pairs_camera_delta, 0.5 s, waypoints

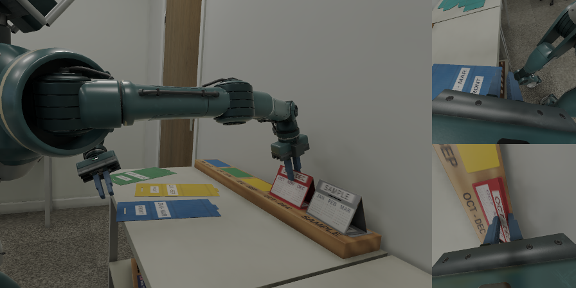R 248 98 930, 22 93 31, 87 -33 37, 18. L -307 135 820, 43 72 -54, -90 36 -24, 13. Base. Camera 340, 7 -99 -15

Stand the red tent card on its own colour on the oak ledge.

R: position x=+0 y=+2 z=+0 rotation rx=+0.0 ry=+0.0 rz=-0.1 grip=+32 | L: position x=+0 y=-1 z=+1 grip=+17 | base forward=+0 left=+0 turn_left=+0.0
